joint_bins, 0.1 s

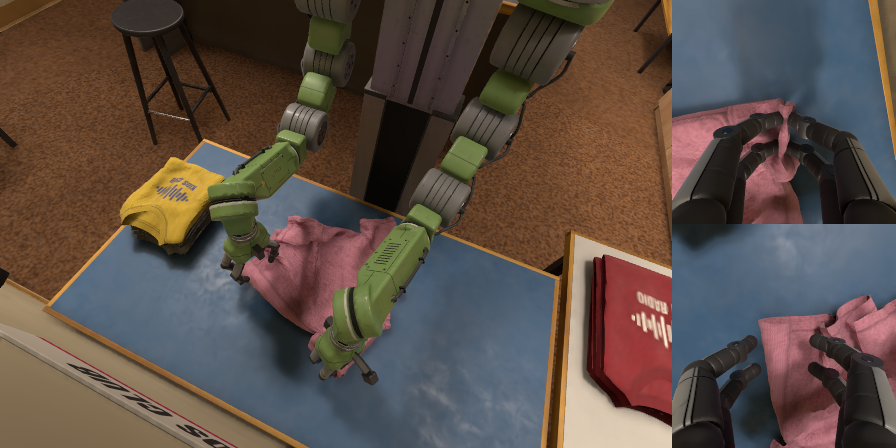R joints -2 -6 54 64 122 144 -35, 510 -182 879, 0 -1 -100, -94 35 0, 58, tips 19 -37 147, 18 37 146, -18 37 147, -18 -36 146. L joints -12 20 32 50 144 114 -56, 627 75 856, 15 -6 -99, 85 -50 16, 0, tips 18 9 144, 18 -7 144, -18 -10 145, -18 6 143. Torso joints 723. Base. Camera 763 94 1615, -51 -17 -85, -40 91 6

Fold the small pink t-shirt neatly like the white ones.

128 129 123 129 132 123 132 117 128 128 128 128 128 128 128 128 128 128 128 128 128 128 128 128 128 128 128 0 128 128 128 128 128 128 128 128 128 128 128 128 128 128 128 128
